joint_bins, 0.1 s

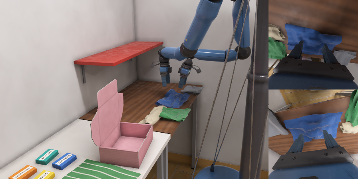R joints -22 -16 111 -3 -82 14, 373 -112 122, 24 3 -97, -14 99 0, 68. L joints -36 29 56 3 -88 -136, 487 -97 122, -7 -1 -100, 14 -99 0, 66. Torso joints 841. Base. Camera -281 1459 642, 53 -79 -31, -84 -54 -5

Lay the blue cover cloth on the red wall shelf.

128 128 130 128 126 128 184 128 128 130 128 126 128 180 122 128 128 128
